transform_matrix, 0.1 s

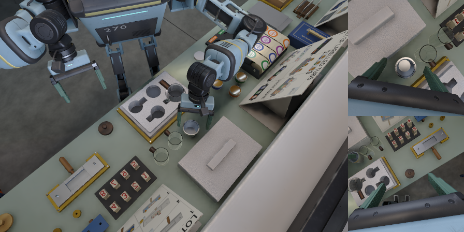R 446 -187 237, 41 7 -91, 18 -98 0, 110. L 597 146 98, 36 -16 -92, -38 -92 1, 96. Base. Camera 878 -17 818, -42 13 -90, 27 96 1
right matrix: 0.896 0.181 0.407 0.446 0.166 -0.984 0.071 -0.187 0.413 0.004 -0.911 0.237; gripper: 0.110
left matrix: 0.854 -0.380 0.355 0.597 -0.346 -0.925 -0.157 0.146 0.388 0.011 -0.922 0.098; gripper: 0.096
base: 0.000 0.000 0.000

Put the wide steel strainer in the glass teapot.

right matrix: 0.896 0.181 0.407 0.446 0.166 -0.984 0.071 -0.187 0.413 0.004 -0.911 0.238
left matrix: 0.857 -0.372 0.356 0.594 -0.339 -0.928 -0.154 0.145 0.387 0.011 -0.922 0.084; gripper: 0.091
